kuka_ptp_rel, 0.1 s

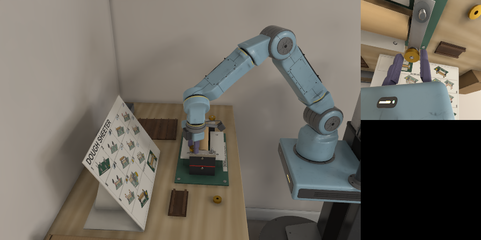R joints -19 33 5 94 -21 62 -20, 554 206 129, 0 -1 -100, -48 88 0, 38. Torso joints 517. Base. Camera 521 1126 783, 8 -86 -50, -100 -9 -1

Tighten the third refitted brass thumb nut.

PTP_REL {A1 2.13, A2 -0.39, A3 2.94, A4 1.05, A5 -1.93, A6 -0.60, A7 -10.28}
